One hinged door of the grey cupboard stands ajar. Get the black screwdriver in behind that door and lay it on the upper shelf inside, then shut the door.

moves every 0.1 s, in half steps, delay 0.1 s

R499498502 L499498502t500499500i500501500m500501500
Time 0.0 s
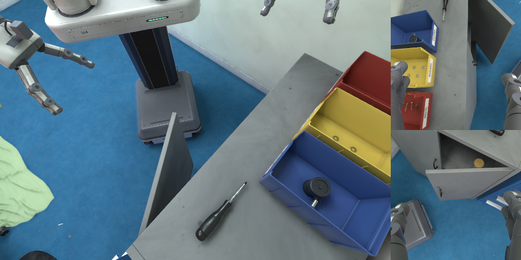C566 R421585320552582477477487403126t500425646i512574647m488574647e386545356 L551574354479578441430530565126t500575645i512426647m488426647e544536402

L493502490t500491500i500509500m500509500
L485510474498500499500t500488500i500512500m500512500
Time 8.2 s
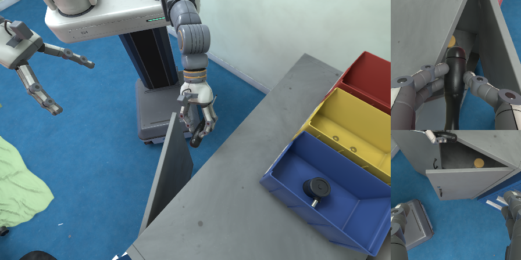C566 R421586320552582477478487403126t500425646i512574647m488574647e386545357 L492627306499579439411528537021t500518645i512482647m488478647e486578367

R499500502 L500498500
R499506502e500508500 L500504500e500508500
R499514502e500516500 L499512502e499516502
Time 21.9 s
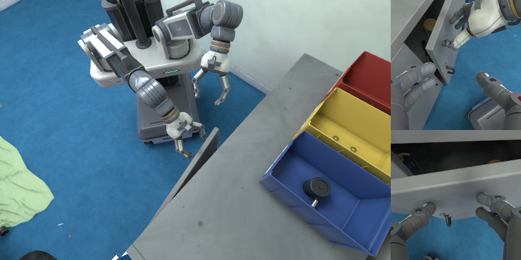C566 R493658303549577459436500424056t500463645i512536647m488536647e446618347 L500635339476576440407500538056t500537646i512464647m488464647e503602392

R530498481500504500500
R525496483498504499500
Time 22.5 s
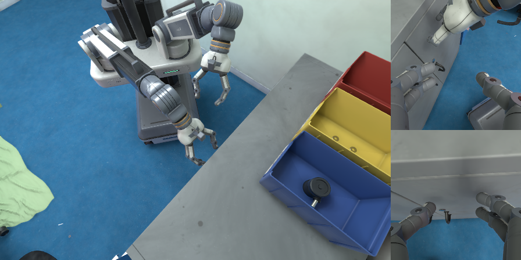C566 R501658297547577457433500426056t500463645i512536647m488536647e456618341 L500635339476576440407500538056t500537646i512464647m488464647e504602392

hold
hold
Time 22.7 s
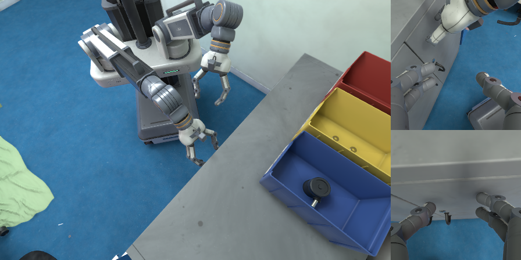C566 R502658297547577457433500426056t500463645i512536647m488536647e456618341 L500635339476576440407500538056t500537646i512464647m488464647e504602392

R485496509
R469496517t500496500i500504500m500504500
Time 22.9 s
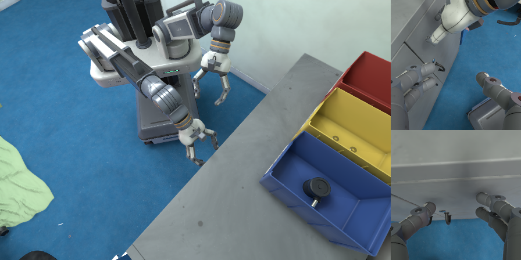C566 R501658297547577457433500426056t500463645i512536647m488536647e456618341 L500635339476576440407500538056t500537646i512464647m488464647e504602392

R452498525t500488500i500512500m500512500
R442498527
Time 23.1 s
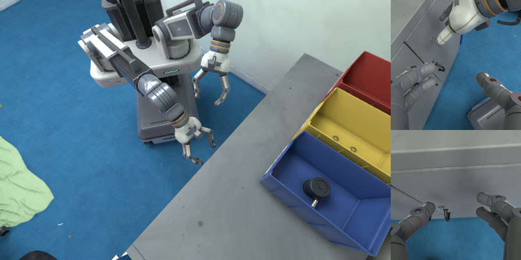C566 R497658299547577457433500426060t500461646i512538647m488538647e453618343 L500635339476576440407500538056t500537646i512464647m488464647e504602392

R439496525
R442498522
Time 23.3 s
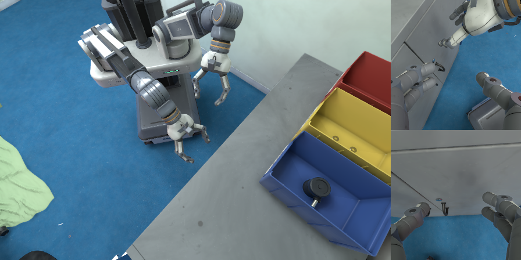C566 R491658302548576457433500426076t500453646i512546647m488546647e448618346 L500635339476576440407500538056t500537646i512464647m488464647e504602392

R451498518
R460498515
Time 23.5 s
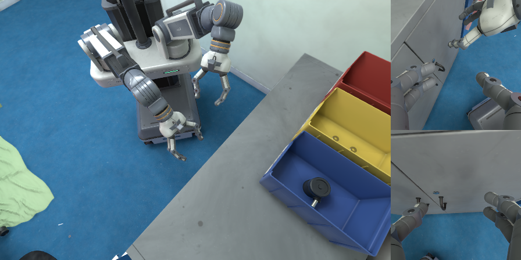C566 R484658304548576456433500426079t500451646i512547647m488547647e442618349 L500635339476576440407500538056t500537646i512464647m488464647e504602392

R469496510
R477496507
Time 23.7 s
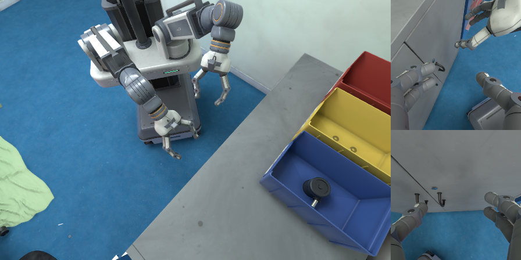C566 R481658306548576457433500426079t500451646i512547647m488547647e438619351 L500635339476576440407500538056t500537646i512464647m488464647e504602392

R489498506
hold
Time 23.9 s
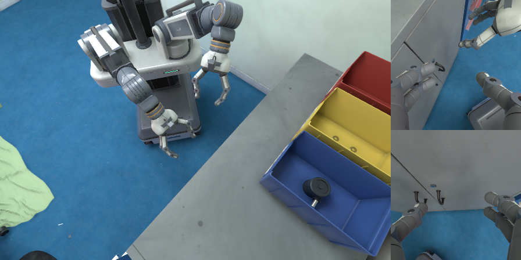C566 R478658307548577457433500426079t500451646i512547647m488547647e435619352 L500635339476576440407500538056t500537646i512464647m488464647e504602392

hold
hold
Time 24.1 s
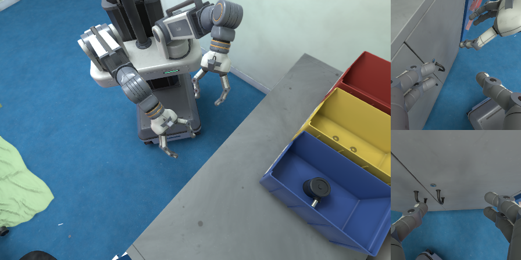C566 R479658307547577457433500426079t500451646i512547647m488547647e435619352 L500635339476576440407500538056t500537646i512464647m488464647e504602392

hold
hold
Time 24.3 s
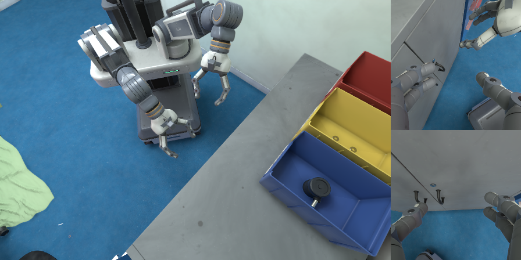C566 R479658307547577457433500426079t500451646i512547647m488547647e435619352 L500635339476576440407500538056t500537646i512464647m488464647e503602392

hold
hold
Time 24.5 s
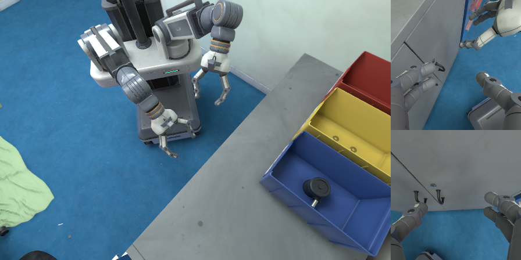C566 R479658307547577457433500426079t500451646i512547647m488547647e435619352 L500635339476576440407500538056t500537646i512464647m488464647e503602392

hold
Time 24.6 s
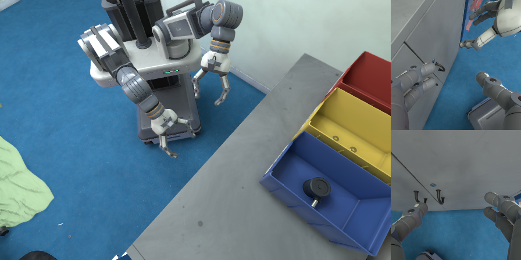C566 R479658307547577457433500426079t500451646i512547647m488547647e435619352 L500635339476576440407500538056t500537646i512464647m488464647e503602392

hold
hold
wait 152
done
